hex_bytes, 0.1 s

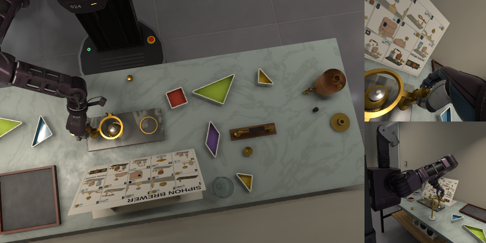R -336 1135 173, 0 100 0, -26 0 -97, 18, tips 12 23 104, 20 53 105, 4 55 105, -8 33 53, -18 33 48. Base. Camera 1266, 0 98 18, 100 0 0

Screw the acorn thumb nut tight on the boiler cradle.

8067FE7FF803803962F538068217F77FE7EC7FC8037EA7FF800800800800800800800800800
